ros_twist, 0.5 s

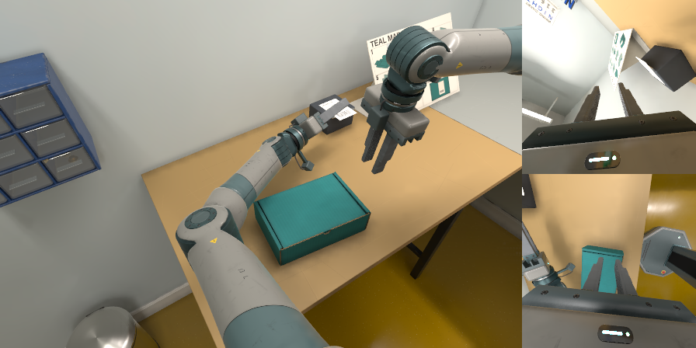R 542 -82 207, 11 1 -99, -99 -4 -11, 28. L 807 -152 179, 36 -93 7, 62 18 -76, 44. Base. Camera 143 303 692, 68 -20 -71, -34 -94 -6

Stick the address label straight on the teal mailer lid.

right_twist: {linear: {x: 0.000, y: 0.000, z: 0.000}, angular: {x: 0.00, y: 0.00, z: 0.00}}
right_gripper: {position: 0.028}
left_twist: {linear: {x: 0.023, y: -0.018, z: -0.064}, angular: {x: -0.21, y: 0.66, z: 0.22}}
left_gripper: {position: 0.037}
cmd_vel: {linear: {x: 0.000, y: 0.000}, angular: {z: 0.000}}
